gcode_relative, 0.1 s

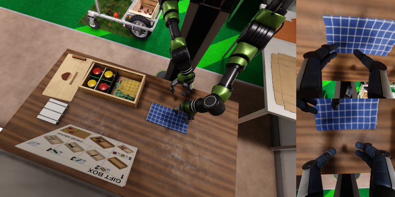R 404 3 105, 35 0 -94, 7 -100 3, 48, tips 0 -33 145, 12 32 146, -12 32 147. L 527 61 79, 0 -1 -100, 0 -100 1, 39, tips 0 29 146, 12 -28 147, -12 -28 147. Base. Camera 833 -92 813, -41 -8 -91, -34 94 7

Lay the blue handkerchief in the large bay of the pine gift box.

T1 G91 G1 X1.0 Y-1.3 Z-0.4 A0.0 B0.0 C0.0 S48.0
T2 G91 G1 X1.0 Y-1.3 Z-0.5 A0.0 B0.0 C0.0 S39.5
M100 (base) 14.3 -15.8 -0.1
